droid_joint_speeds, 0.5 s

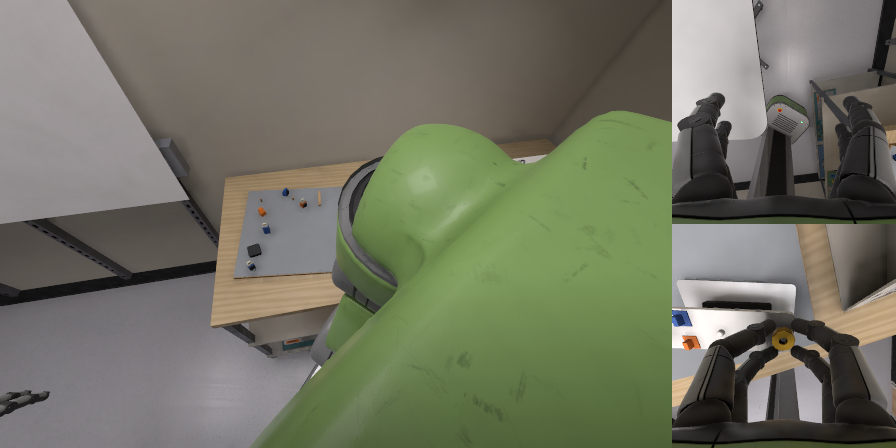R joints 91 -24 95 30 136 125 -156, 76 -606 119, 0 0 -100, -93 -36 0, 15, tips 18 -15 147, 18 15 146, -18 16 147, -18 -15 147. L joints 16 -3 75 45 108 161 -147, 515 322 202, 0 0 -100, 52 -85 0, 126, tips 18 74 147, 18 -74 147, -18 -74 147, -18 74 147. Torso joints 801. Base. Head -56 55. Camera 72 -61 777, 32 -47 -82, -83 -56 0

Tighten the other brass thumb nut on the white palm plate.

[0.00, 0.01, -0.02, 0.06, -0.05, 0.07, 0.03, 0.99, 0.000, 0.017, 0.000, 0.000, -0.014, 0.000, 0.000, -0.016, 0.001, 0.000, 0.016, 0.000, 0.00, -0.01, 0.06, -0.05, 0.01, -0.01, 0.01, 0.00, 0.000, 0.000, 0.000, 0.000, 0.000, 0.000, 0.000, 0.000, 0.000, 0.000, 0.000, 0.000, -0.008, 0.000, 0.000, 0.000, 0.00, 0.00]
